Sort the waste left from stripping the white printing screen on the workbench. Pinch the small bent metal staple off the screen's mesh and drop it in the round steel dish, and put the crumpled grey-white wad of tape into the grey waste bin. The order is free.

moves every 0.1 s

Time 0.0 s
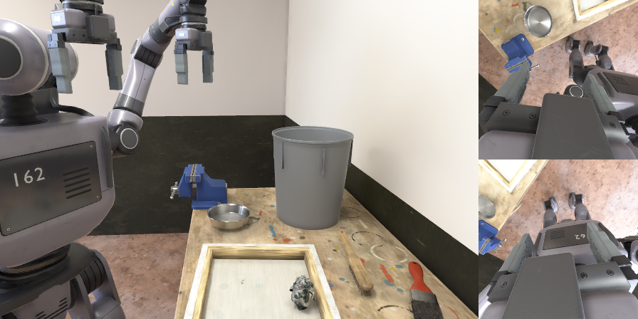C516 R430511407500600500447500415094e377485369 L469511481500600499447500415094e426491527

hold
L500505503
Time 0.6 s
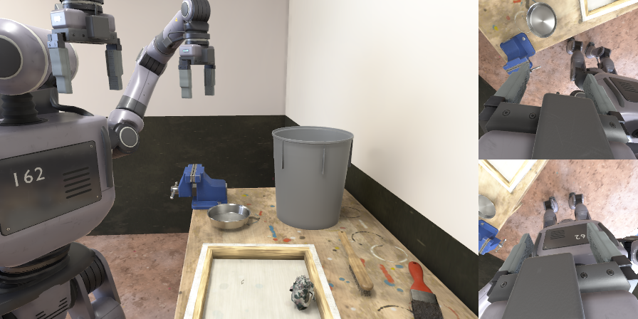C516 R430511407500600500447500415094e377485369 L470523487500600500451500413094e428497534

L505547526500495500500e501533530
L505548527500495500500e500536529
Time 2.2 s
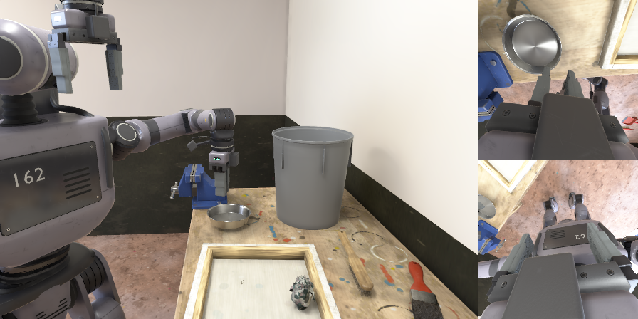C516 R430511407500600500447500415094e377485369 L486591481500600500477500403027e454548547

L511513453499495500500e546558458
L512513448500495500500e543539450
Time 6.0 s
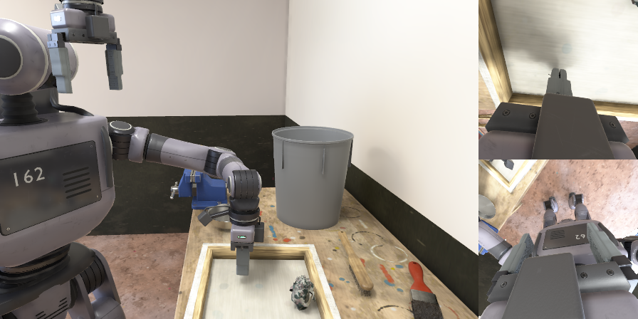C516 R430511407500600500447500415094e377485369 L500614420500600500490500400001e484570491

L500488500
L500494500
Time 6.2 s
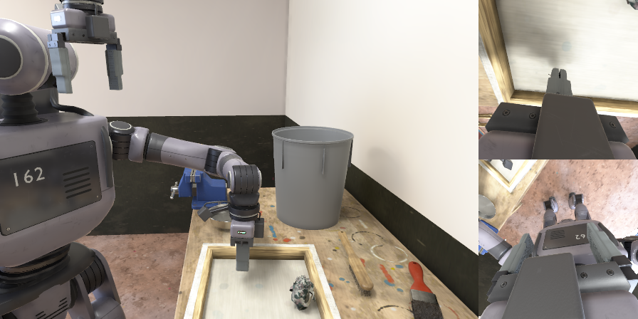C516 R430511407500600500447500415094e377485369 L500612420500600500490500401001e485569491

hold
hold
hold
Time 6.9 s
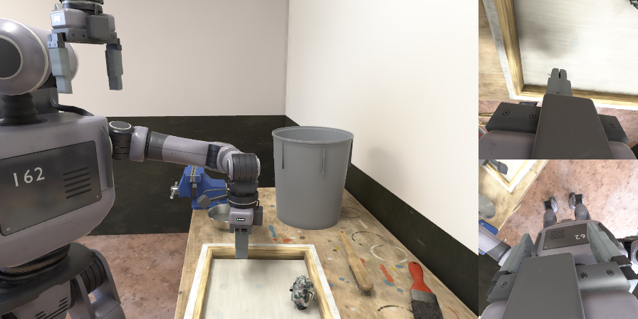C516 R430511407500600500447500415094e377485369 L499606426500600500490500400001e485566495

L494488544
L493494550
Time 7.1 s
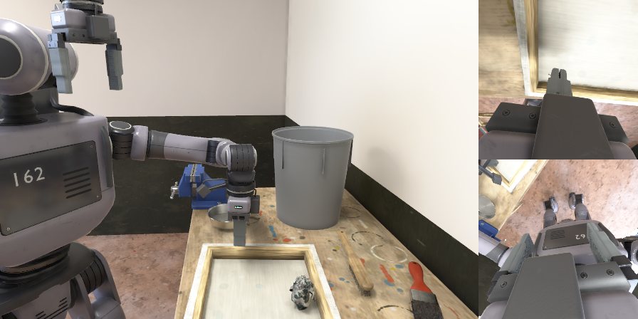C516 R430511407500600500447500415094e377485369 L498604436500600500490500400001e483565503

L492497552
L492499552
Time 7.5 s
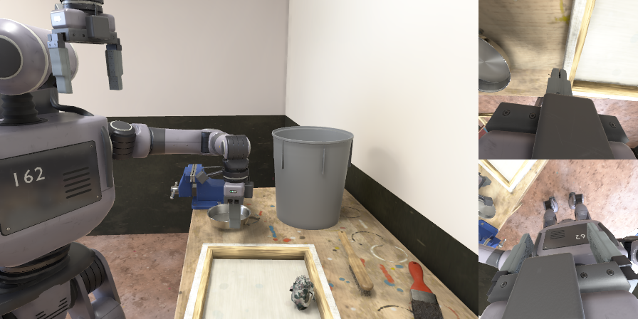C516 R430511407500600500447500415094e377485369 L495604459500600500490500400001e475562525

L493499552
L492499552
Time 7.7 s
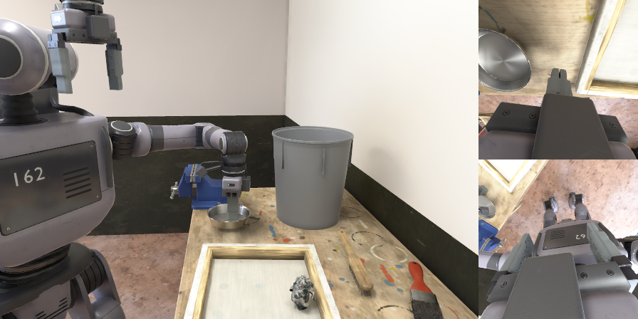C516 R430511407500600500447500415094e377485369 L494604470500600500490500401001e468558535

L493500552
L493502552
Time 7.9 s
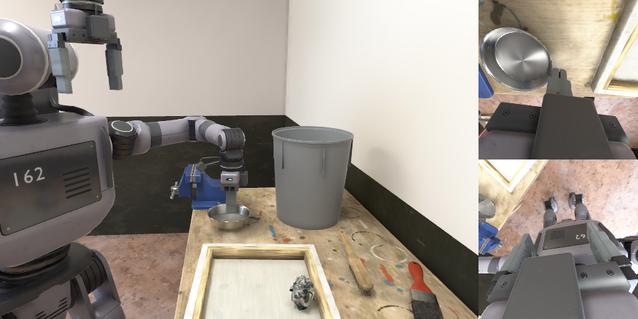C516 R430511407500600500447500415094e377485369 L492604481500600499490499400001e460553543

L493506547501500500500
L494509540
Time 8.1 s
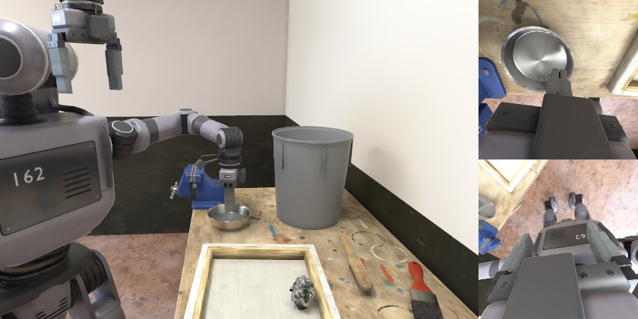C516 R430511407500600500447500415094e377485369 L491606490500600500490500401001e451548549

L496510528
L498510517
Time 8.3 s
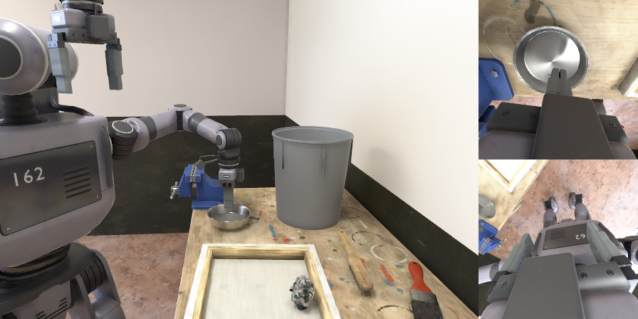C516 R430511407500600500447500415094e377485369 L490608495500600500490500400001e446545552

L499506508
hold
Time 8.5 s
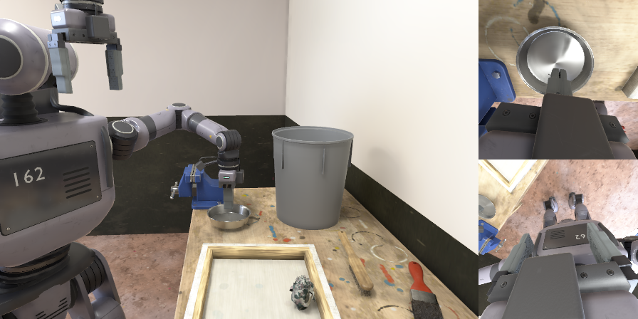C516 R430511407500600500447500415094e377485369 L490609497500600500490500400001e445544552

L500500500
hold
L500502500
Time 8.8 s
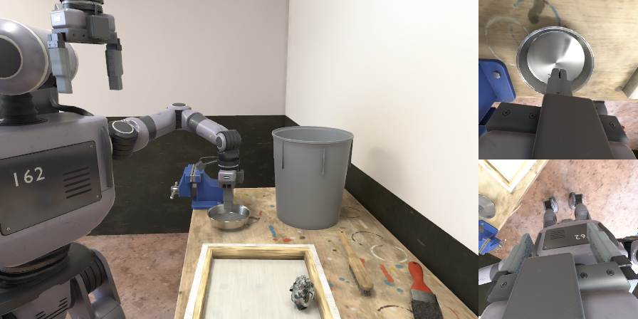C516 R430511407500600500447500415094e377485369 L490609497500600500490500400001e445544552

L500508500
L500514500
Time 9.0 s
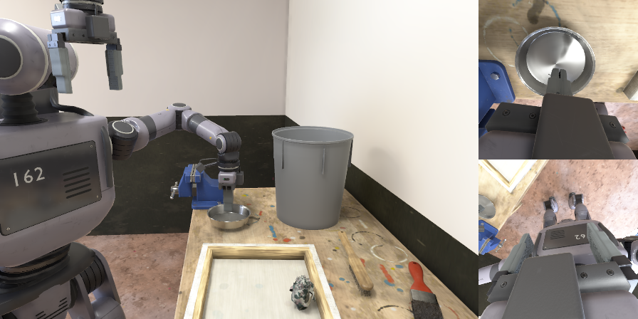C516 R430511407500600500447500415094e377485369 L490611497500600500490500400001e445544552

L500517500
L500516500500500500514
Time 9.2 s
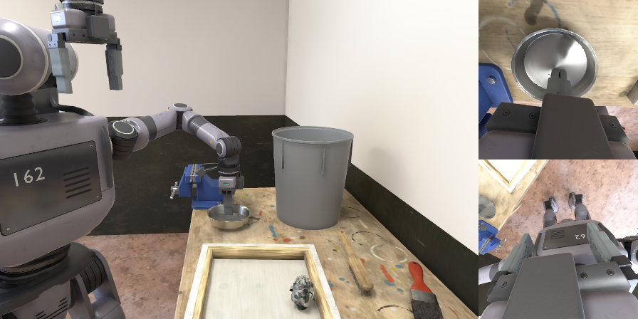C516 R430511407500600500447500415094e377485369 L490615497499600500490500400001e445544552

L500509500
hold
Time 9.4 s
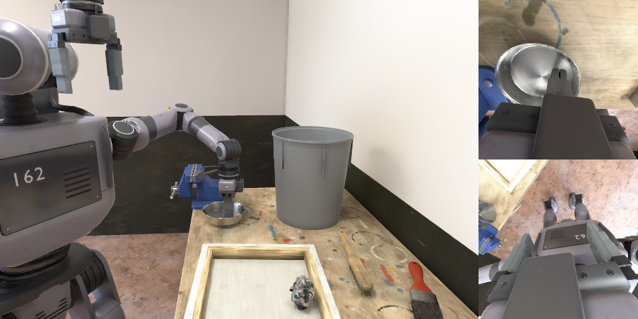C516 R430511407500600500447500415094e377485369 L490616497500600500490500400009e446545552

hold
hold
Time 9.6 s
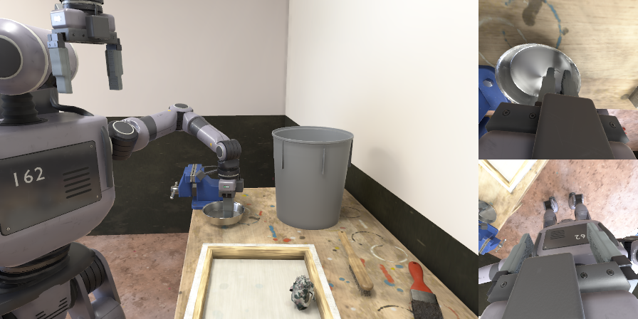C516 R430511407500600500447500415094e377485369 L490616497500600500490500400015e446545552

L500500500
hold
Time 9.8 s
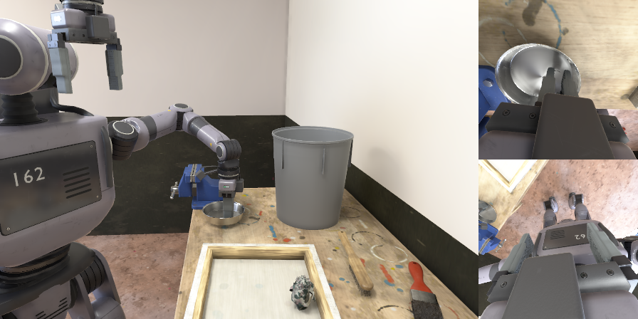C516 R430511407500600500447500415094e377485369 L490616497500600500490500400015e446545552

hold
L501491499
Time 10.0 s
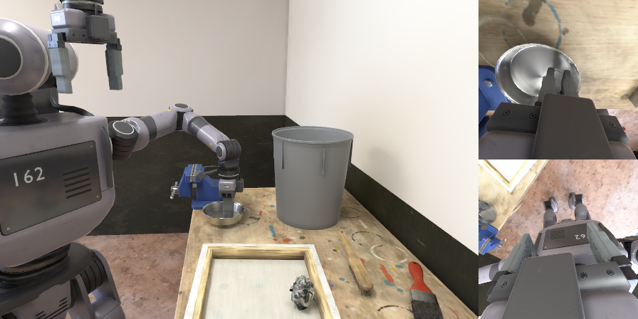C516 R430511407500600500447500415094e377485369 L490616497499600500490500400015e446545552

L502481496
L505471487
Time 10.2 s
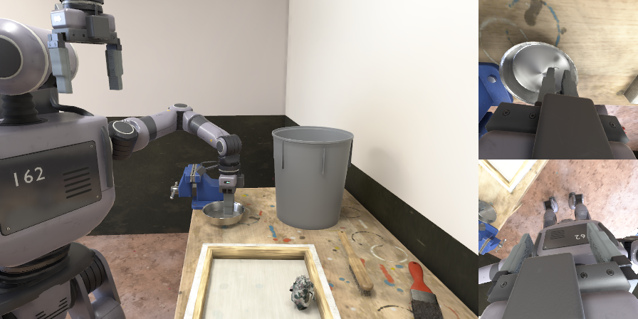C516 R430511407500600500447500415094e377485369 L490611496500600500490500400015e446544552

L509467477500500500540
L515473465499500499540
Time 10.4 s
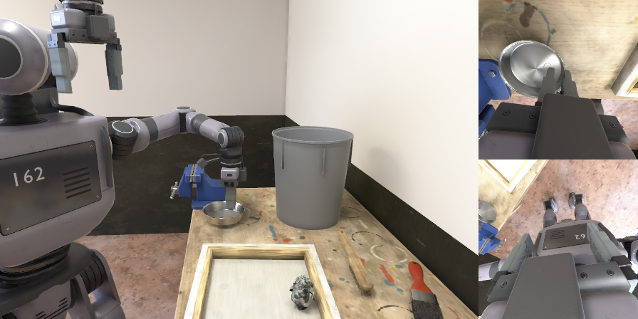C516 R430511407500600500447500415094e377485369 L492605492500600500490500401015e449547550

L520483454499500499540
L522491449499500499540
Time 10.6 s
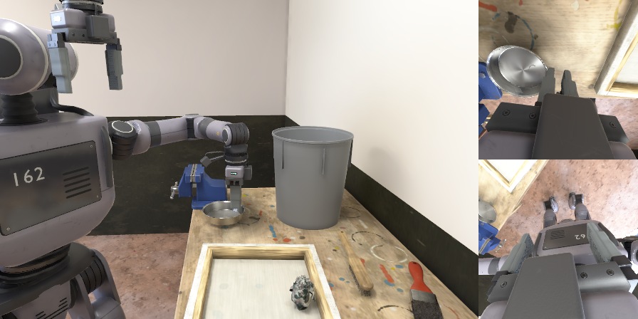C516 R430511407500600500447500415094e377485369 L497600479501600499490499401017e458552544

L522495447499500498540e543521459
L522495447498500498540
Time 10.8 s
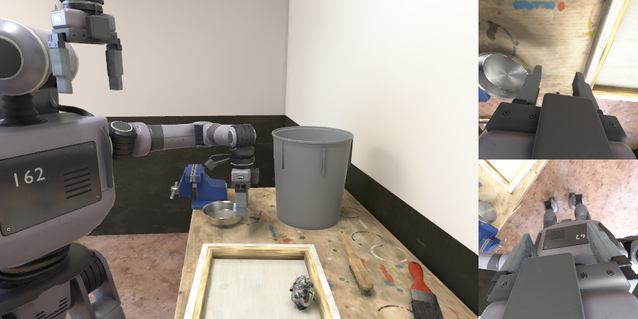C516 R430511407500600500447500415094e377485369 L502599468502600499490499401055e467557536

L522495447498500498521
L522496448498500498500
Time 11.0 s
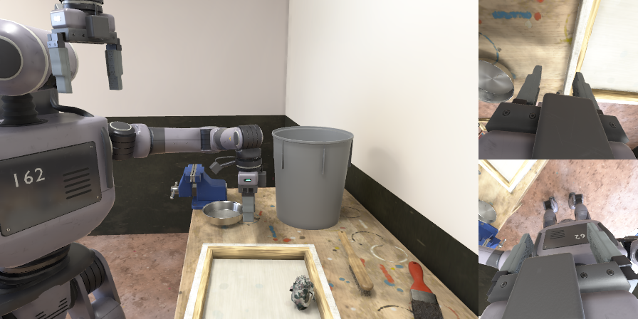C516 R430511407500600500447500415094e377485369 L506598457503600497490498401060e474560526

L522496448499500498500
L523496448498500497500
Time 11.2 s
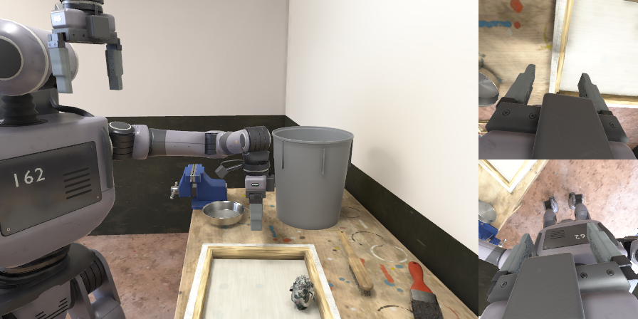C516 R430511407500600500447500415094e377485369 L511597446505600497490497401076e480562515

L522497448
L522498448498500498500
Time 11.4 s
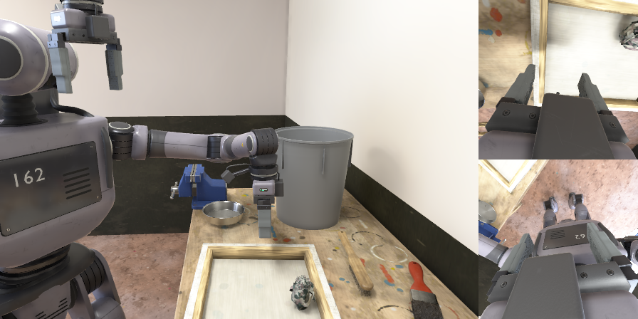C516 R430511407500600500447500415094e377485369 L515596435506600495490496401076e484562505

L523499447498500497500
L523501447
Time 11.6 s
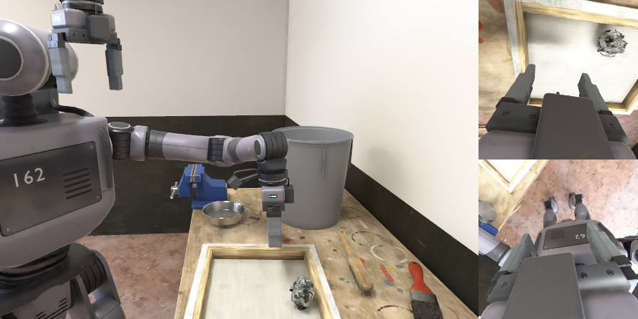C516 R430511407500600500447500415094e377485369 L520596424508600494490495401076e486561493

L522503448498500497500
L521505452
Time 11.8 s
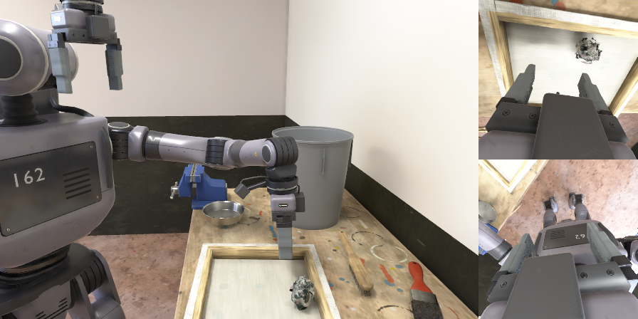C516 R430511407500600500447500415094e377485369 L523596415509599494490495401076e486560481

L520505457498500498500
L515504468499500498500
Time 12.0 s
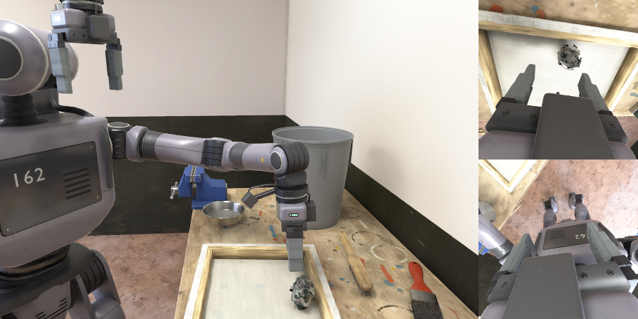C516 R430511407500600500447500415094e377485369 L528597404510599493490494401076e485558470

L510503479499500498500
L506502490
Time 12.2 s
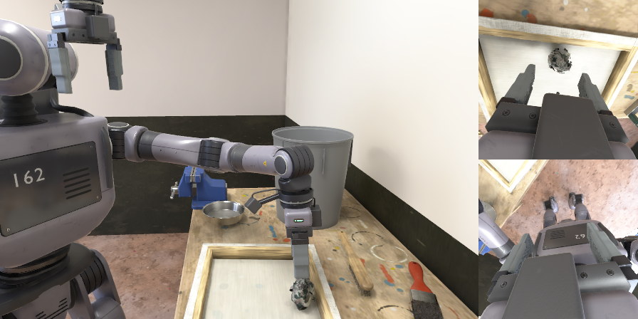C516 R430511407500600500447500415094e377485369 L529597401511599493490494401076e484557464

hold
hold
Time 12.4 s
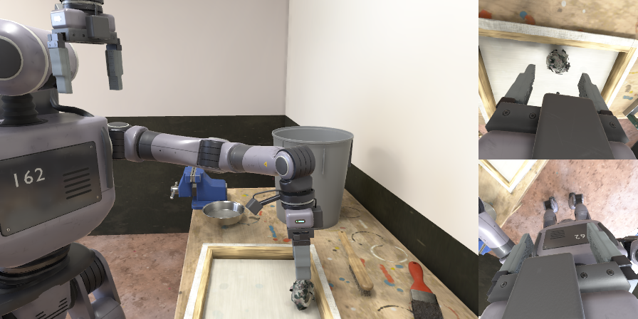C516 R430511407500600500447500415094e377485369 L530597400511599492490493401076e483557463

hold
L501507500
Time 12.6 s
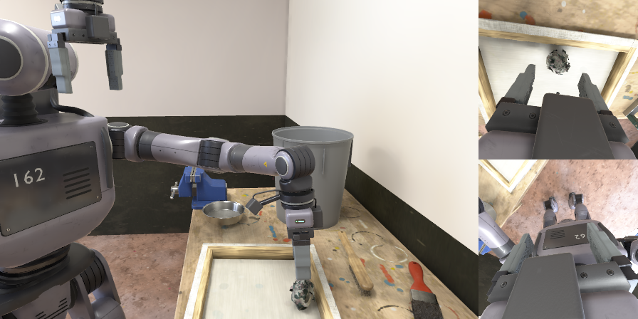C516 R430511407500600500447500415094e377485369 L530598400511599492490493401076e483557463

L502515499
L503524499
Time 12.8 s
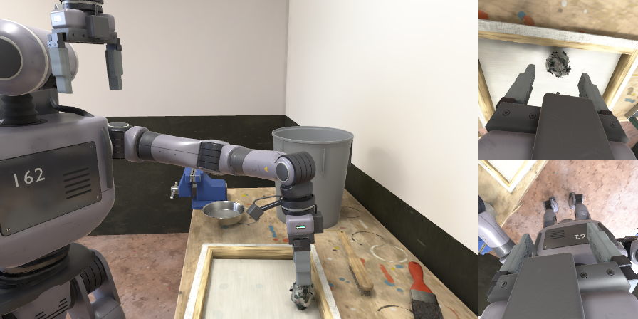C516 R430511407500600500447500415094e377485369 L530601400511599492490493401076e483558463

L503530498
L503533499
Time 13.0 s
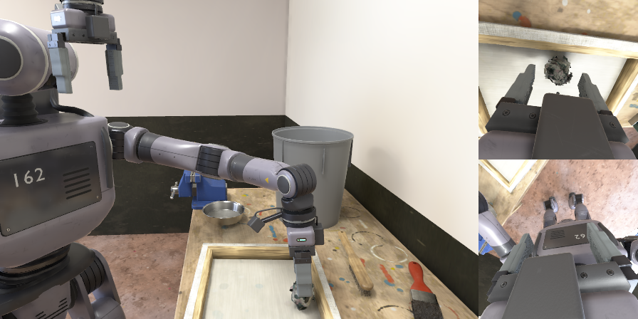C516 R430511407500600500447500415094e377485369 L531608399511599492490493401076e483561462

L504531499500500500460
L503524499500500500460
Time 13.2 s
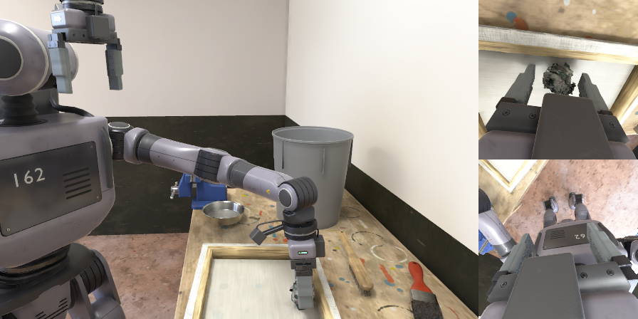C516 R430511407500600500447500415094e377485369 L532613399511599492490493401076e482563461

L502516499500500499460
L501507499
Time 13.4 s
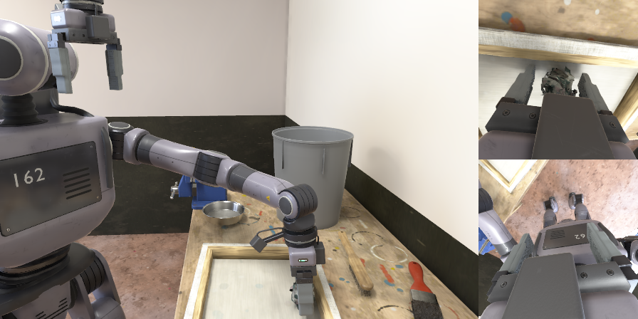C516 R430511407500600500447500415094e377485369 L532617399512599492490493401064e481565460

L500502500
L500500500500500501473
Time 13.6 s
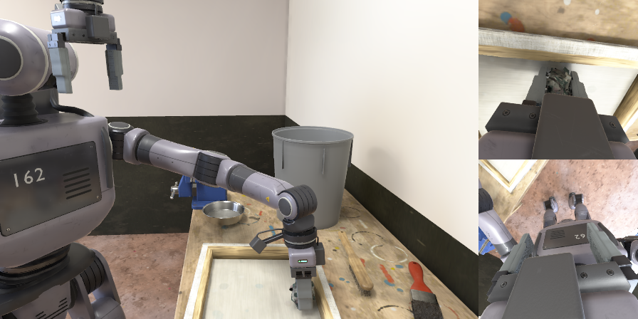C516 R430511407500600500447500415094e377485369 L532617399512599492490493401037e481565460

hold
L500501500500500500500
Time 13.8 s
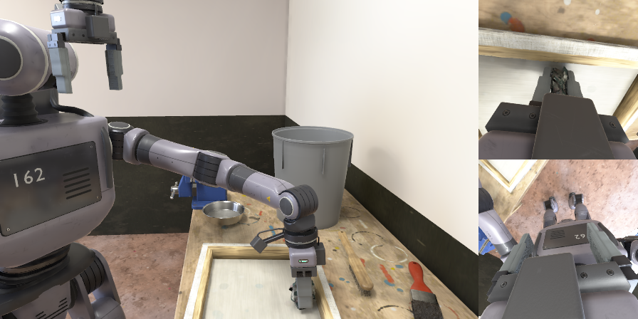C516 R430511407500600500447500415094e377485369 L532617399511599492490493401025e481565460

hold
hold
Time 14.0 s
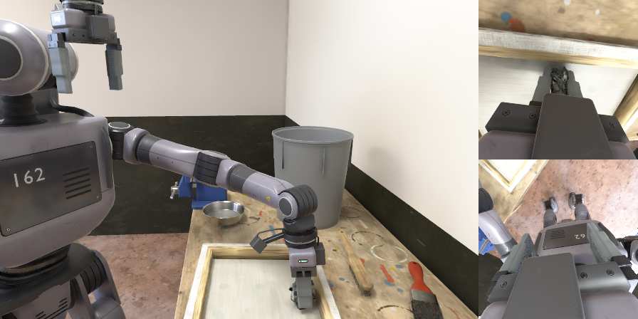C516 R430511407500600500447500415094e377485369 L532617399511599492490493401025e481565460

hold
L499492500
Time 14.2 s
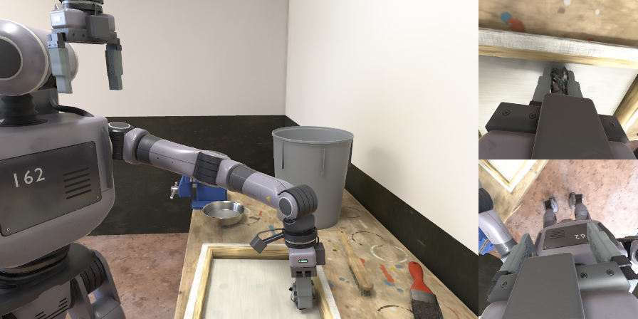C516 R430511407500600500447500415094e377485369 L532617399511599492490493401025e481565460

L498482502
L498468504
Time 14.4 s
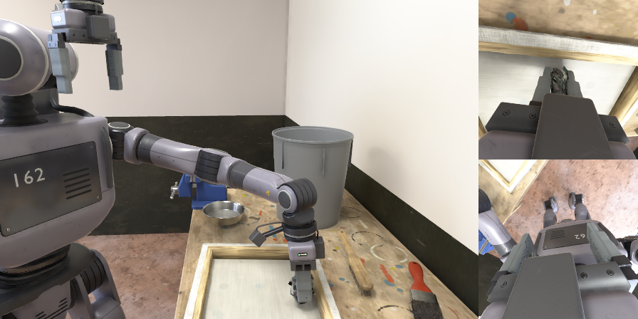C516 R430511407500600500447500415094e377485369 L532613399511599492490493401025e482564461

L497458508
L499452515
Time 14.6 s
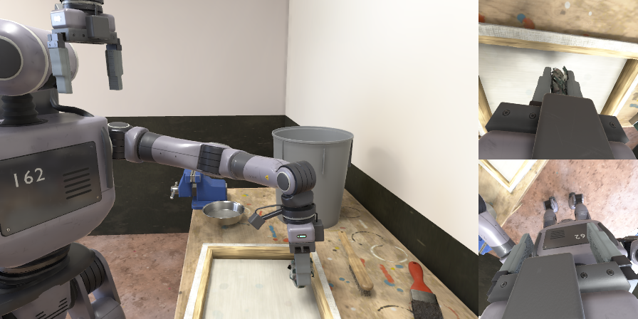C516 R430511407500600500447500415094e377485369 L531603401512599492490493401025e483560464

L501453523
L504456531500499501500
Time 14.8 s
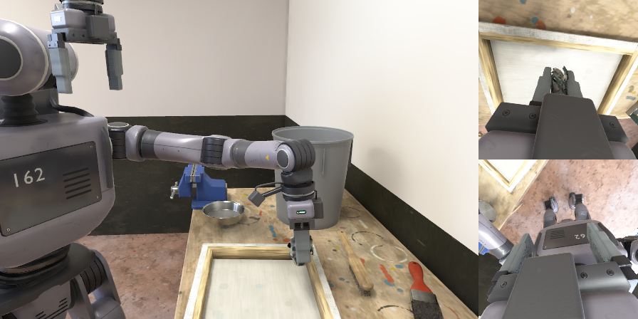C516 R430511407500600500447500415094e377485369 L532593407512599492490493401025e485556469

L505459535501498500500
L506460538501498500500
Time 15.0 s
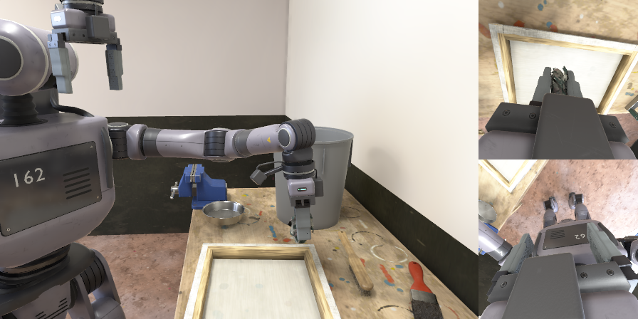C516 R430511407500600500447500415094e377485369 L533585415512599493492494401025e486552474

L506461539501498500500
L507462539501498500500
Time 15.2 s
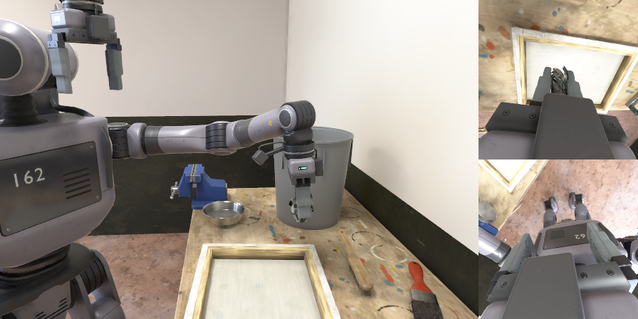C516 R430511407500600500447500415094e377485369 L534576423512599493493494400025e487549480

L507462539502497500500
L506462538e497474521
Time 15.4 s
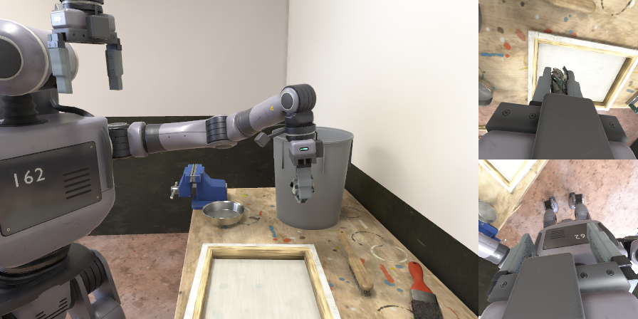C516 R430511407500600500447500415094e377485369 L536568432512599495495495400025e487545484

L506462538501498500500e495469522
L507462539501497500500e493468519
